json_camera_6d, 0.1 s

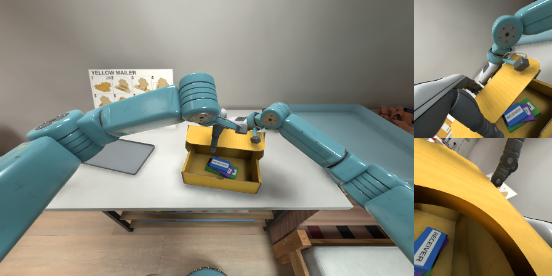R 94 2 600, -15 64 75, -73 -59 36, 0, tips 15 42 124, 21 52 126, 4 50 125. L 34 -3 452, 2 69 72, -29 69 -66, 92, tips 15 7 125, 21 -101 125, 4 -101 125. Base. Head 0 42. Camera 1428, 0 -74 -67
{"right": {"position": [0.094, 0.002, 0.600], "rotation": [-0.671, 0.496, -0.552, -0.727, -0.588, 0.355], "gripper": 0.000, "thumb": [0.015, 0.042, 0.124], "index": [0.021, 0.052, 0.126], "middle": [0.004, 0.050, 0.125]}, "left": {"position": [0.034, -0.003, 0.452], "rotation": [0.956, 0.199, -0.216, -0.293, 0.693, -0.659], "gripper": 0.092, "thumb": [0.015, 0.007, 0.125], "index": [0.021, -0.101, 0.125], "middle": [0.004, -0.101, 0.125]}, "base": [0.000, 0.000, 0.000], "head": [-0.001, 0.734]}

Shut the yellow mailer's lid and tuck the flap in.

{"right": {"position": [0.095, 0.003, 0.602], "rotation": [-0.671, 0.498, -0.550, -0.726, -0.594, 0.348], "gripper": 0.000, "thumb": [0.016, 0.045, 0.124], "index": [0.021, 0.049, 0.125], "middle": [0.004, 0.049, 0.125]}, "left": {"position": [0.034, -0.001, 0.450], "rotation": [0.957, 0.194, -0.215, -0.290, 0.689, -0.665], "gripper": 0.092, "thumb": [0.015, 0.006, 0.125], "index": [0.021, -0.100, 0.125], "middle": [0.004, -0.100, 0.125]}, "base": [0.000, 0.000, 0.000], "head": [0.001, 0.735]}
